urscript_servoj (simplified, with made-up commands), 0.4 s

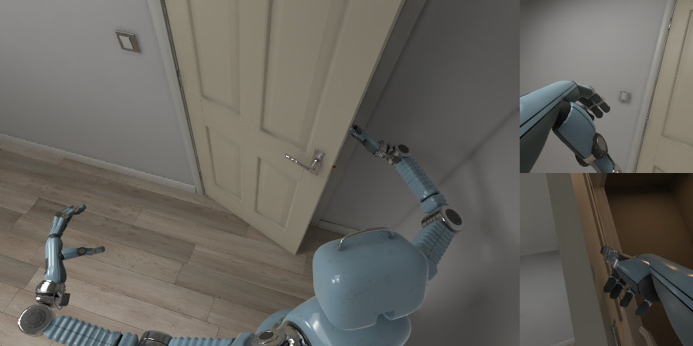R joints 13 73 -1 75 -9 57 135, 534 -365 1108, 9 92 -39, 83 15 53, 0, tips 66 134 68, 24 123 113, 5 130 120, -14 121 115, -34 106 98. L joints 37 55 35 49 104 -77 -18, 595 487 1121, 26 -85 -46, -91 -5 -41, 108, tips 16 -23 126, 25 -155 127, 7 -155 127, -11 -156 122, -28 -156 103. Torso joints 376. Camera 65 259 1952, 47 -30 -83, -49 -87 4
right: servoj([0.2259, 1.2691, -0.0235, 1.3153, -0.1637, 0.9918, 2.3610])
right: rq_move(255)
right: set_thumb([0.066, 0.134, 0.068])
right: set_index([0.024, 0.123, 0.113])
right: set_middle([0.005, 0.130, 0.120])
right: set_ring([-0.014, 0.121, 0.115])
right: set_little([-0.034, 0.106, 0.098])
left: servoj([0.6522, 0.9630, 0.6192, 0.8587, 1.8188, -1.3484, -0.3167])
left: rq_move(0)
left: set_thumb([0.016, -0.023, 0.126])
left: set_index([0.025, -0.155, 0.127])
left: set_middle([0.007, -0.155, 0.127])
left: set_ring([-0.011, -0.156, 0.122])
left: set_little([-0.028, -0.156, 0.103])
set_torso([0.376])

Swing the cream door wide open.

right: servoj([0.2107, 1.2553, 0.0033, 1.3992, -0.2128, 1.0432, 2.3607])
right: set_index([0.024, 0.124, 0.113])
right: set_middle([0.005, 0.130, 0.121])
right: set_little([-0.034, 0.105, 0.098])
left: servoj([0.6525, 0.9626, 0.6190, 0.8551, 1.8184, -1.3482, -0.3195])
set_torso([0.377])
